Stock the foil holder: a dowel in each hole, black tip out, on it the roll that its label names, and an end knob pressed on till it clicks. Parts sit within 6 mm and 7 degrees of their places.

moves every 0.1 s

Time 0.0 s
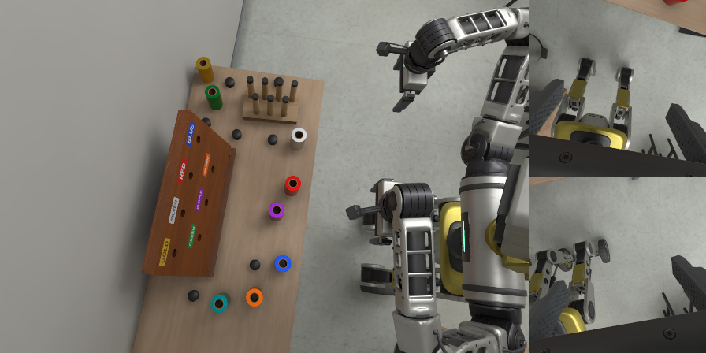C577 R583715360500600500509500600110e649679381 L561710276500600500509500600110e567674206

hold
B500500497
B500500487
B500500475
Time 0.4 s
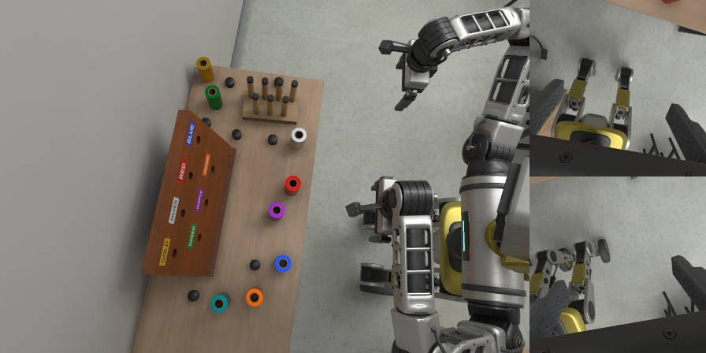C577 R585715361500600500511500599110e651679381 L561710277500600500511500599110e566674207

R501500501 B500500462
B500500451
L501500501 B500500442
B500500435
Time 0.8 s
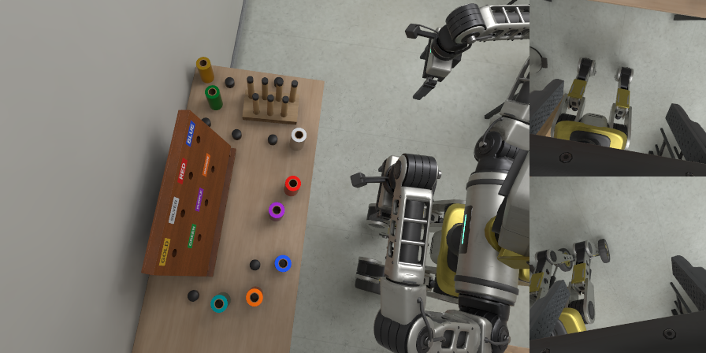C577 R602715370500600500527500596110e668680379 L565710291500600500527500596110e560674219

R501500500 L500500501 B500500430
B500500426
B500500424
B500500425
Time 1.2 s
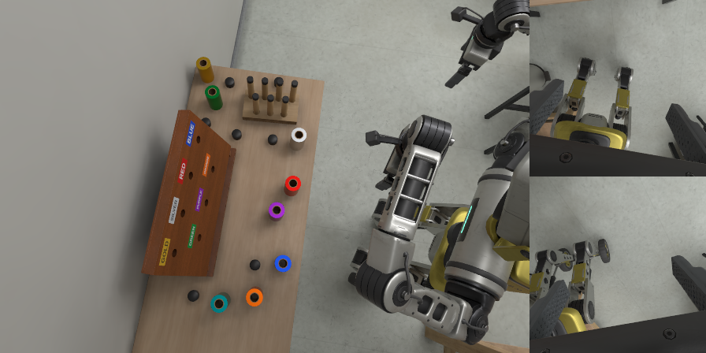C577 R628715377500600500548500588110e694680371 L574710308500600500548500588110e552674239

B500500429
R500500500 B500500434
B500500441
B500500450
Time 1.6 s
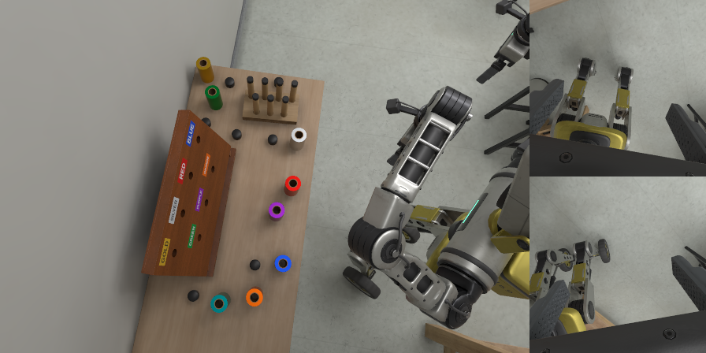C577 R651715378500600500564500577110e715680359 L584710321500600500564500577110e550674259

B500500461
R499500500 B500500472
L499500499 B500500484
R498500500 B503500495
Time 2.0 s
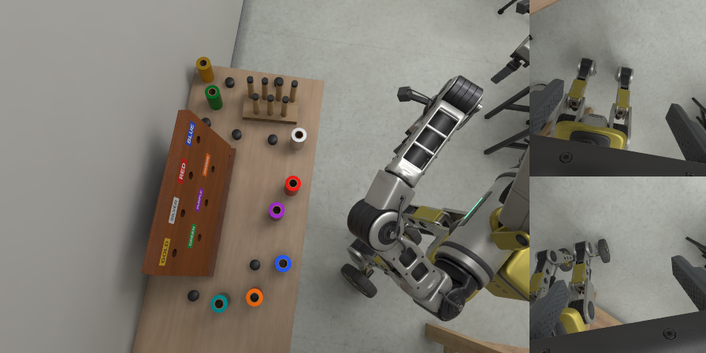C577 R659715377500600500570500572110e724680352 L588710326500600500570500572110e550674267

B514500501
B529500501
B544500500
B553500500
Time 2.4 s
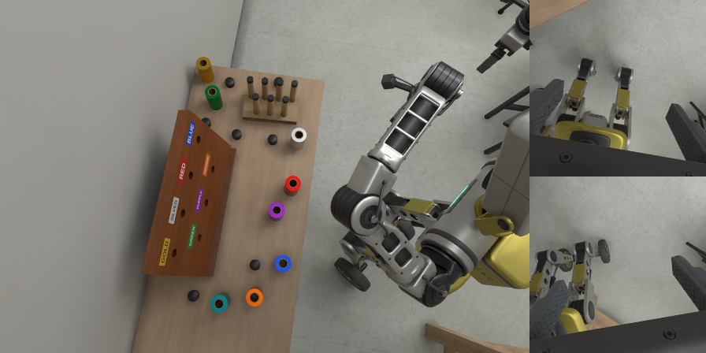C577 R648715387500600500570500572110e715679360 L578710335500600500570500572110e542673275

B555500500
B551500500
B542500500
B528500500
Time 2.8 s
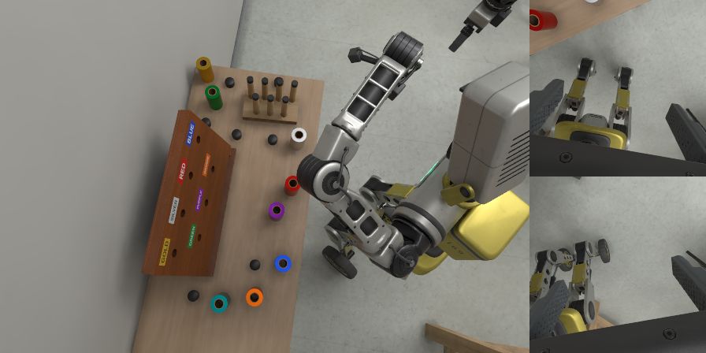C577 R633715402500600500570500572110e699679375 L563710350500600500570500572110e526674290

B512500500
B501500505
B497500513
B498500524
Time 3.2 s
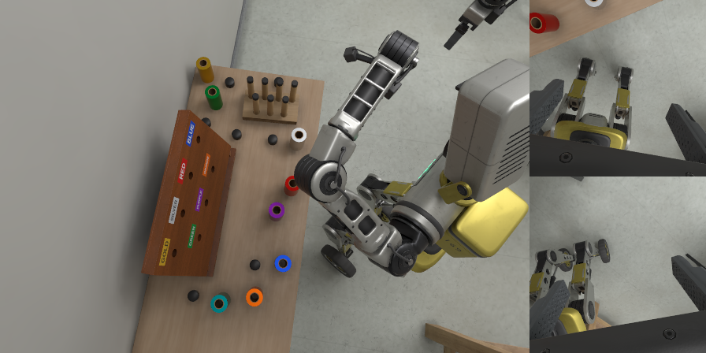C577 R631715403500600500568500573110e696679379 L561710350500600500568500573110e524674291

B499500534
L499500500 B500500544
L499500499 B500500552
R499499500 L499500499 B499500559
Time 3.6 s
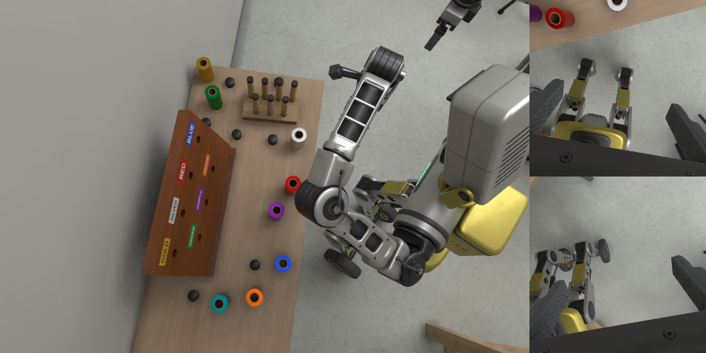C577 R613715403500600500557500582110e684679388 L552710340500600500557500582110e524674278

B499500566
B499500571
B499500575
R499501500 B498500578
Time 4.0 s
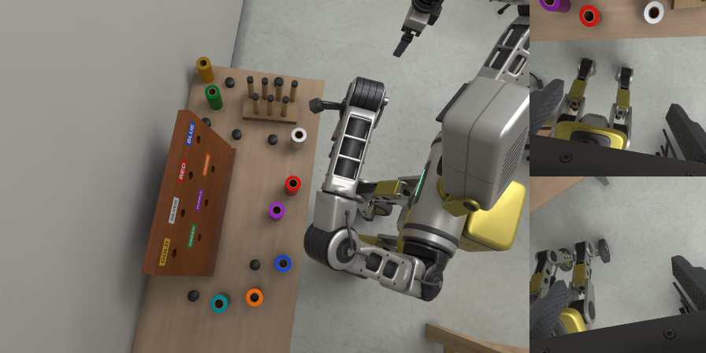C577 R588715398500600500537500593110e661679398 L543710323500600500537500593110e528674258

B498500579
B498500578
B499499577
B499499574
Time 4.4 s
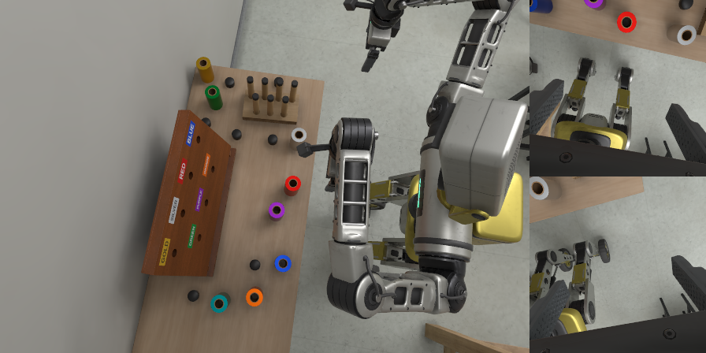C577 R563715387500600500514500599110e634679405 L537710304500600500514500599110e539674237

L500500500 B499500570
B499500564
B499500557
R501500501 B499500549
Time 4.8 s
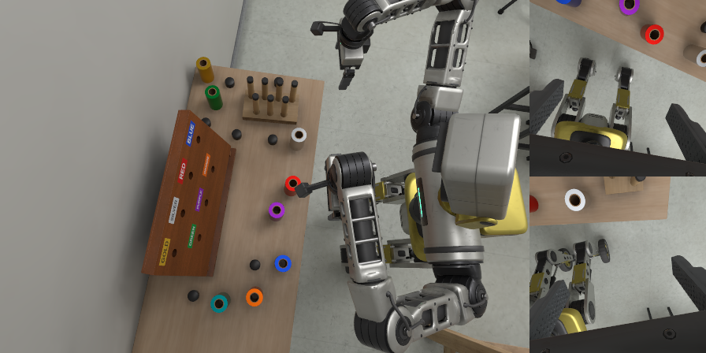C577 R545715375500600500495500600110e610679405 L536710288500600500495500600110e551674221

B499500540
B499500531
L500500501 B499500521
B500500510
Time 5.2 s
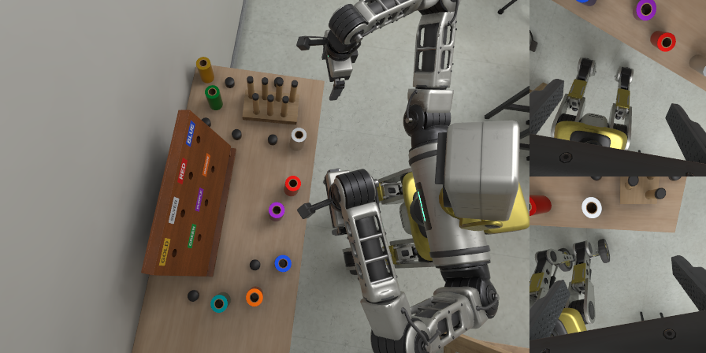C577 R539715368500600500487500599110e599679404 L536710281500600500487500599110e558674215

R501500501
L500500501
hold
hold
hold
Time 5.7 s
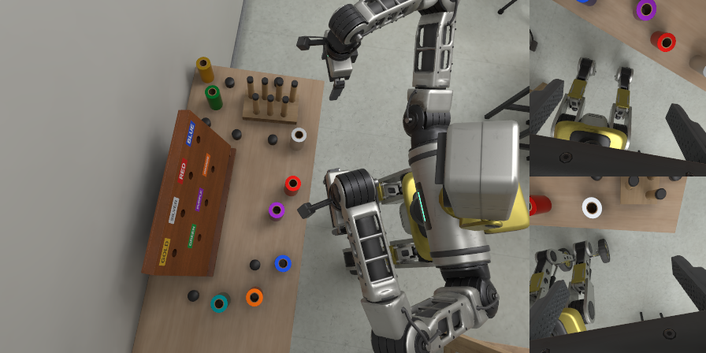C577 R539715368500600500487500599110e599680404 L536710281500600500487500599110e558674215

hold
L501500501501499500500
L502501503503498499500
L503501505505497497500
L505501508508494495500
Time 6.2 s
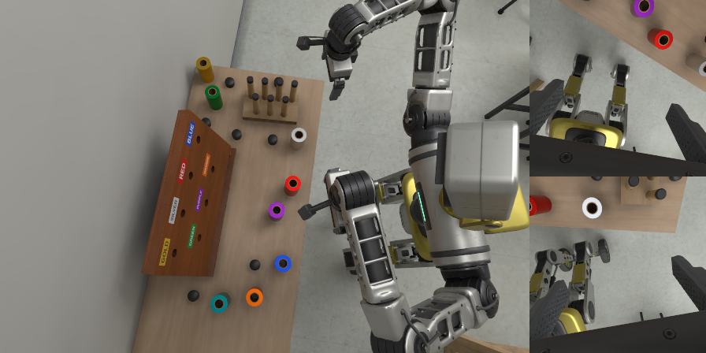C577 R539715368500600500487500599110e599680404 L537710282502600504484496599110e558674214

L507501512510492494500e500503492
L509501514512490492500e501503491
L510498516514487490500e500505488
L511495518517484487500e499508486
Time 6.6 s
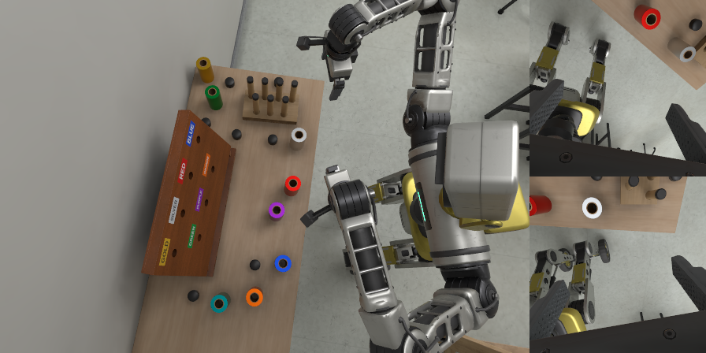C577 R539715368500600500487500599110e599680404 L540710288511597523468482593110e557676210

L512491520518482484500e499509485
L513487521519480481500e500510484
L512482522520478477500e500511482
L510476521521477473500e501512481
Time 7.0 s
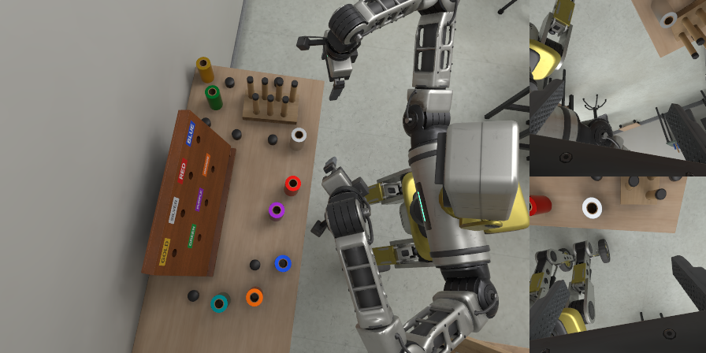C577 R539715368500600500487500599110e599680404 L545706296523583550440472575110e557680203

L506470518521475469500e502514479
L501465514520473465500e503515479
L494460510520473460500e503517478
L487457505521474456500e504517478
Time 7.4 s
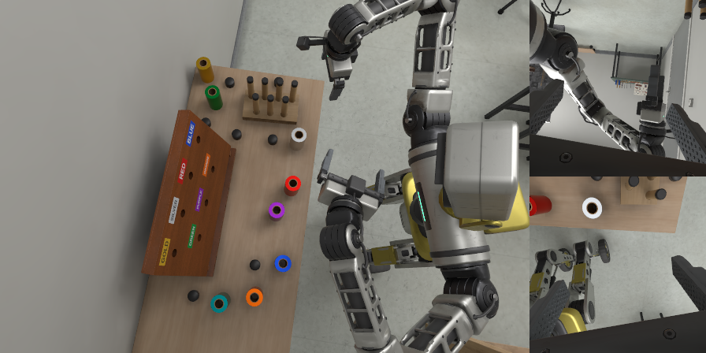C577 R539715368500600500487500599110e599680404 L546689304529543586405499532110e559686194

L478457498521474452500e507516477
L469459490521474448500
L460464482521476445500
L453471473522477442500
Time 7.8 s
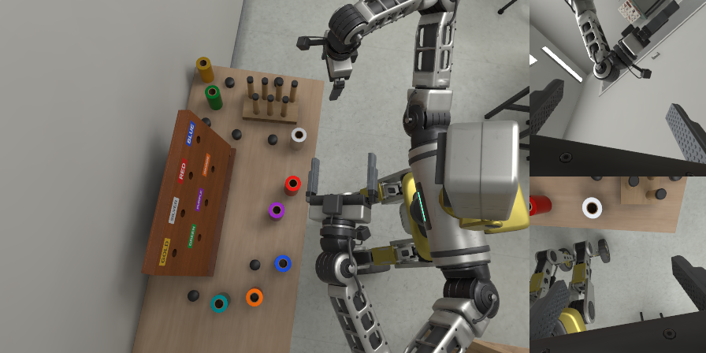C577 R539715368500600500487500599110e599680404 L534672300507497600424564507110e562694184

L447482466524478440500
L444495458525479440500
L443509452526480439500
L446523447527480439500
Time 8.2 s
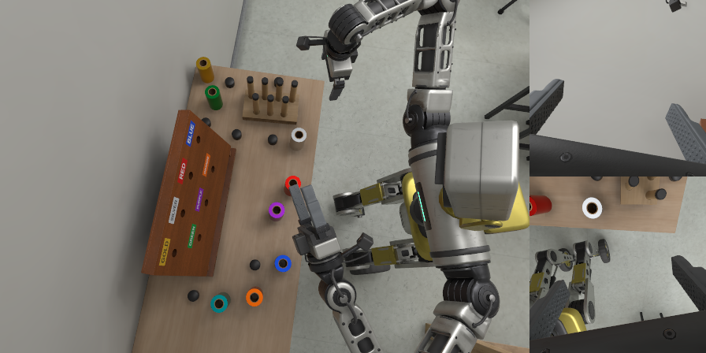C577 R539715368500600500487500599110e599680404 L510669282460475588499596527110e569702174

L452538445528479440500e518517481
L460551443528478442500e519514483
L471562442528477444500e520514484
L484570444527476446500e520515485
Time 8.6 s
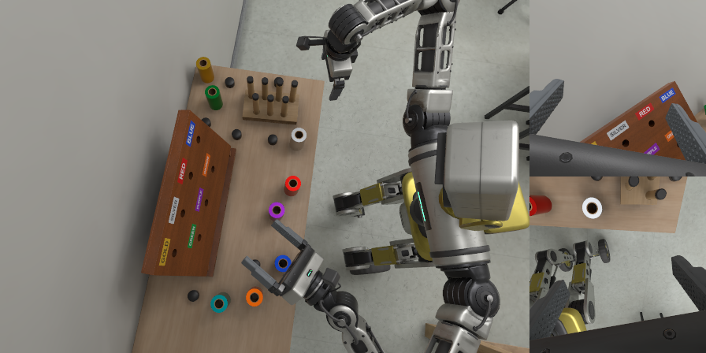C577 R539715368500600500487500599110e599680404 L494686260424493564550557566110e577709167

L498574446526475448500e521511487
L510576450524473451500
L522576454521472454500
L533572458518472456500
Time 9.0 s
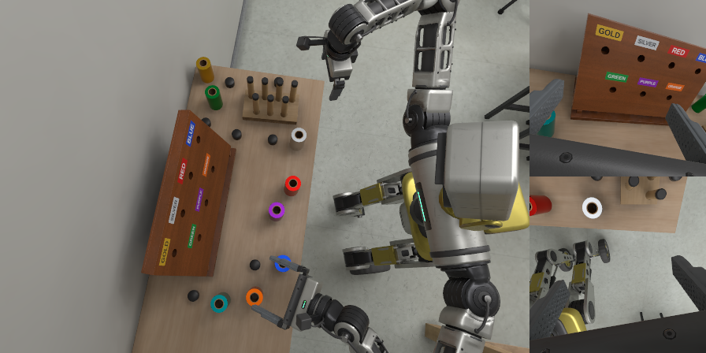C577 R539715368500600500487500599110e599680404 L496723235417543534529481594110e586714161

L542565462514472459500
L548558467511473462500
L552550471508474465500
L554543474506475468500
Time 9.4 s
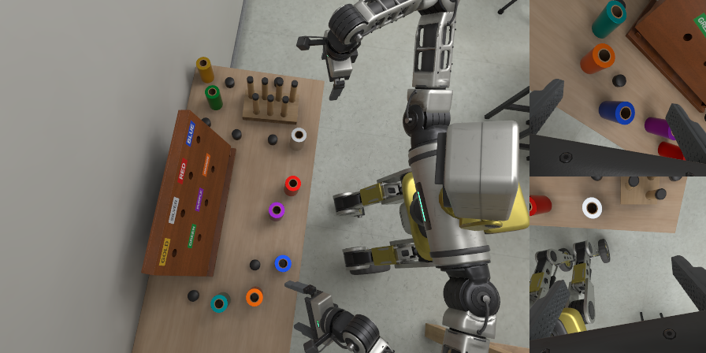C577 R539715368500600500487500599110e599680404 L517749220443581516472463588110e595716158

L553534478503477471500
L551526481501480474500
L547520484500483477500
L542515487499485480500
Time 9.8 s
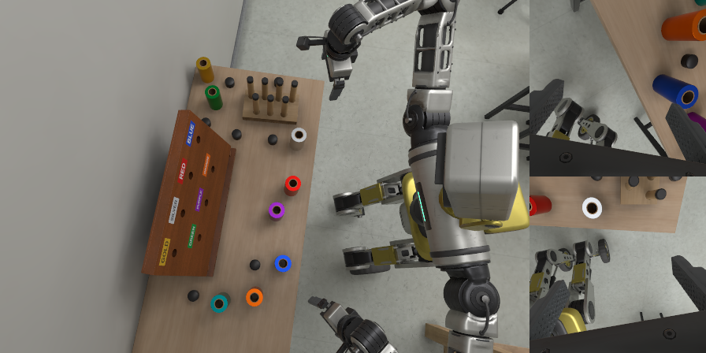C577 R539715368500600500487500599110e599680404 L540762212476597506434479572110e602717156

L536511489498487483500
L530507491497490487500
L524504493498492490500
L517503495499495492500
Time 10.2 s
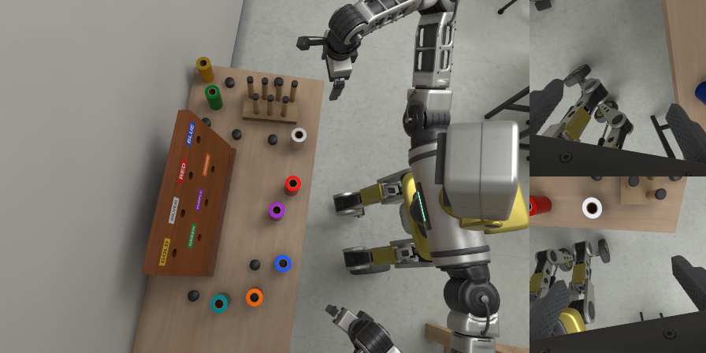C577 R539715368500600500487500599110e599680404 L554765208496600501420496560110e606717156

L509502497499497495500
L503501499
hold
hold
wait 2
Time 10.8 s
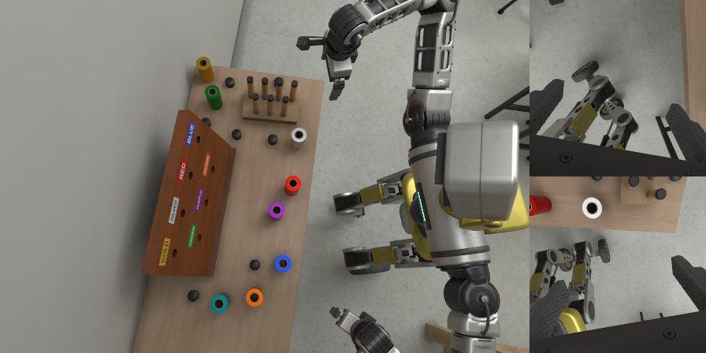C577 R539715368500600500487500599110e599680404 L556766207500600500419500558110e606718156

R499501498499500501500
R498501496497500501500
R497501494495501502500e502500500
R495502492494501503500e504500500
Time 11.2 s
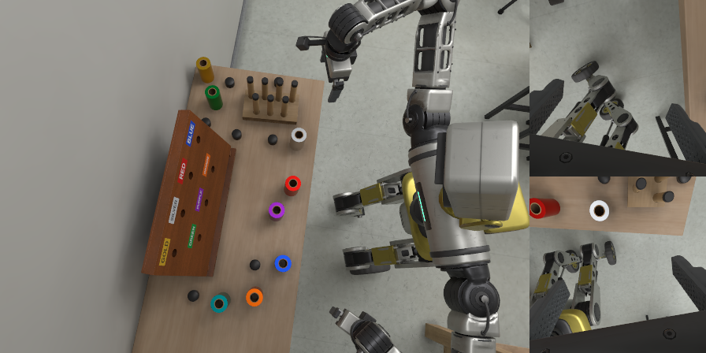C577 R538716366498600495488505599110e599680404 L556766207500600500419500558110e606718156

R494502490493501504500e503501501
R493501487490502504500e503503502
R492500485488503505500e504504502
R490499483487503506500e505504502
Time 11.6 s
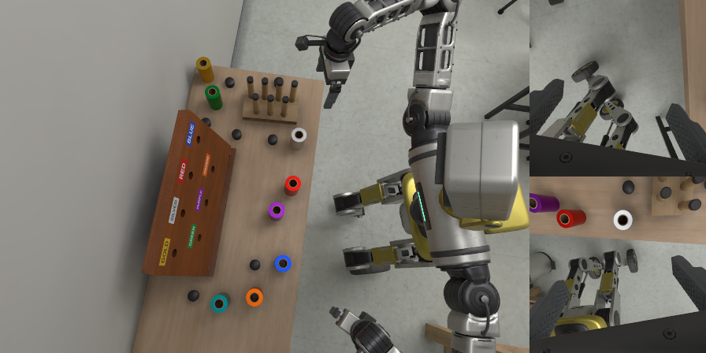C577 R535716361492598482490517598110e601681405 L556766207500600500419500558110e606717156

R489498482486504506500e505504502
R488496480484505507500e505506503
R486493479482505508500e506507504
R484490479481506508500e505506503
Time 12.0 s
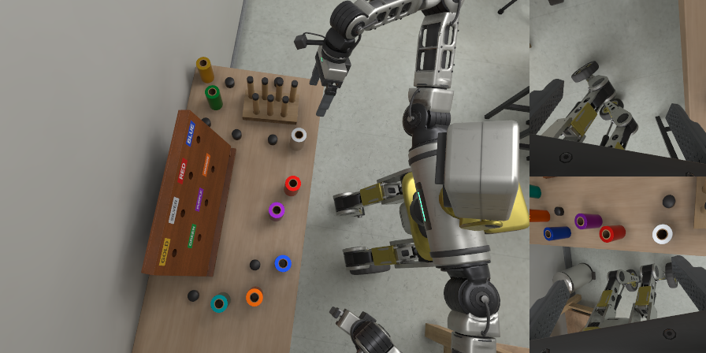C577 R529714352478588458494542590110e603683406 L556765207500600500419500558110e606717156

R483487480479507508500e506507503
R482483481478509508500e507509504
R480479483476510509500e507509504
R478475486475511509500e507509504
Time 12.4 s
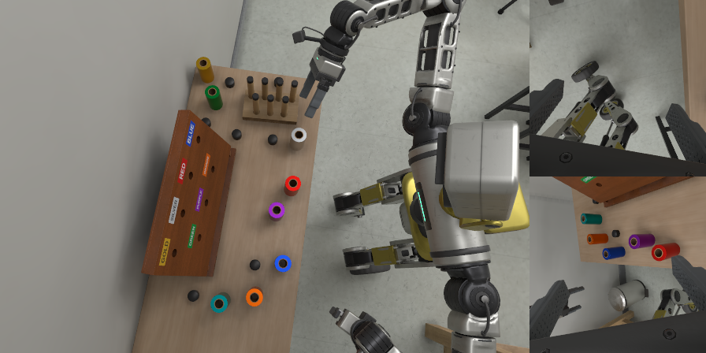C577 R520706344461565435498570571110e606686407 L556765207500600500419500558110e606717156

R477472491474513508500e507510504
R476469496473514508500e507511504
R475467502472516508500e507511504
R475466510471517507500e506512504
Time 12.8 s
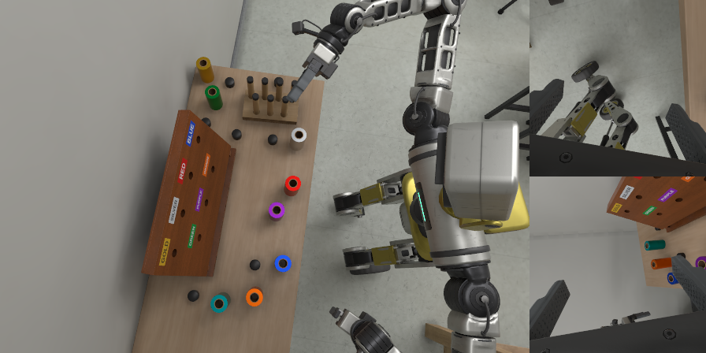C577 R510692343439530426501593537110e608691409 L556765207500600500419500558110e606717156

R475467518470519506500e506513504
R475469527469520505500e505512503
R475473535469521504500
R476480542470523502500
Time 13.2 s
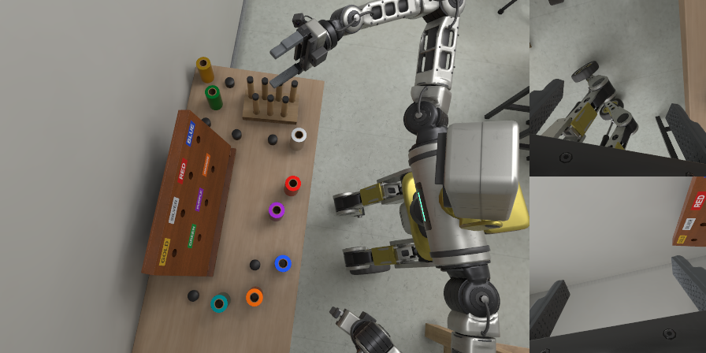C577 R499679356418494443500600491110e610696411 L556766207500600500419500558110e606718156

R479487548470524500500
R482496554469525499500
R485505559470526498500e502513503
R489516561471526495500e501514503
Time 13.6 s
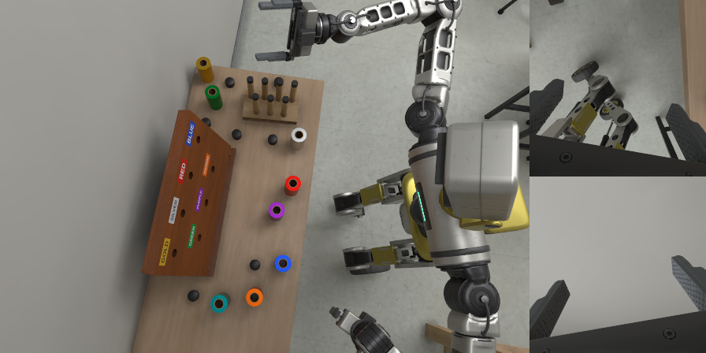C577 R491679380403480484491585449110e612702412 L556765207500600500419500558110e606717156

R494527560472527493500e500514503
R500537557473527491500e498514502 Le500503500
R505546553474527489500e498513502
R511553549475527487500e498513502
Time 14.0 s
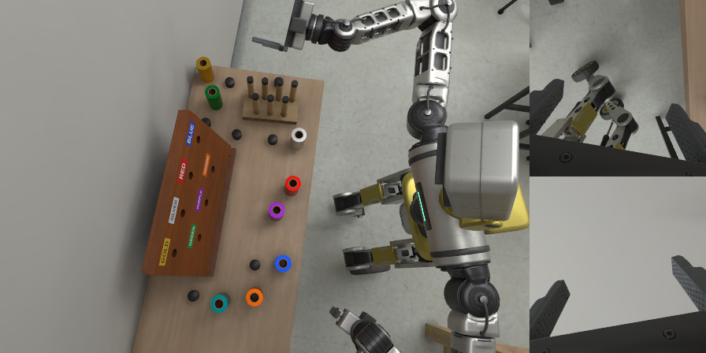C577 R492697404404497529476561425110e612708413 L556766207500600500419500558110e606718156

R515560542471527485500e493511502 L500499500
R512566532460526487500e486511503
R502562519450524493500e476511503
R494553505447523499500e472508502
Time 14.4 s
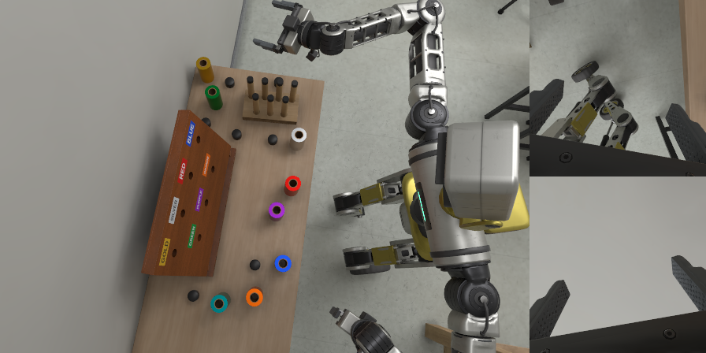C577 R495723415422538549452512413110e606713414 L556765207500600500419500558110e606718156

R492545495449524501500
R493540491453525500500
R493534489458526500500
R492529488464528499500
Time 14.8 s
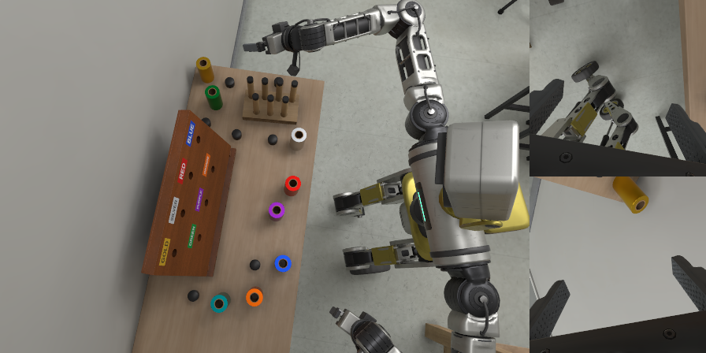C577 R492740411439569539423462448110e594715414 L556765207500600500419500558110e606718156

R492526486468528498500
R493523485471528498500
R494519484474528497500
R495516482477527496500e474501492 Le500500499
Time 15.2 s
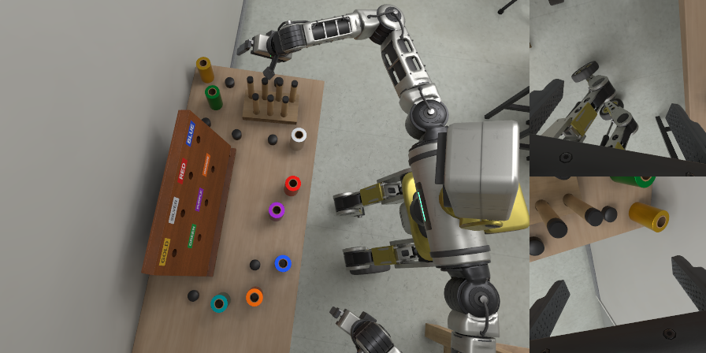C577 R489749404457586528411455503110e581718411 L556765207500600500419500558110e606718156

R496514480480526495500e476499492 Le500500499
R497511480482525495500e477500492
R497510480484524494500e478501492
R498507480486522494500e480500492
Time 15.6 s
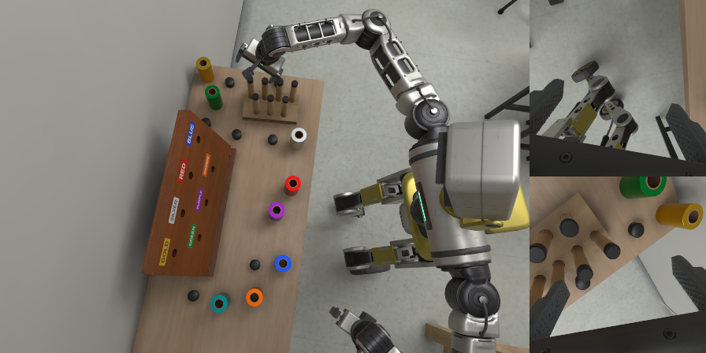C577 R487754396474595517417469546110e570718407 L556765207500600500419500558110e606718156

R499505480488521494500e482500492
R500504482490519493500e483499492
R500502483491518493500e484499492
R500502484493516494500e485499492
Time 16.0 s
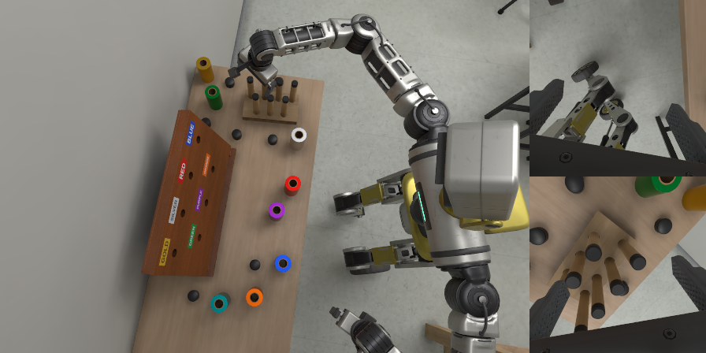C577 R487756388487599508432486572110e563718403 L556765207500600500419500558110e606719156

R501501485494514494500e488499493
R501500487495513495500e490497493 Le500499499
R500499489496511495500e491497493
R500499490497509496500
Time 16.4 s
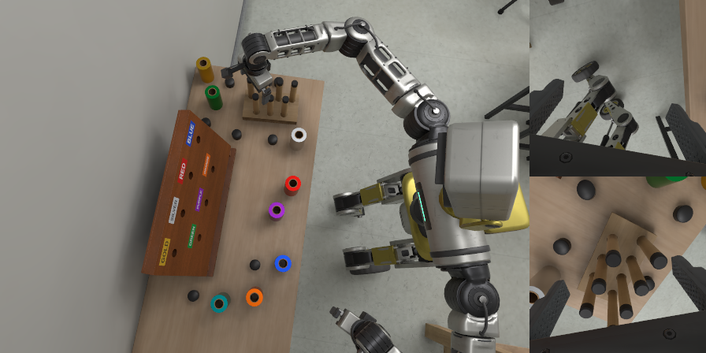C577 R488756382496600502446496584110e558717400 L556766207500600500419500558110e606718156

R501499492498508497500
R501499494498506497500
R500500496498504498500
R500500498499502499500
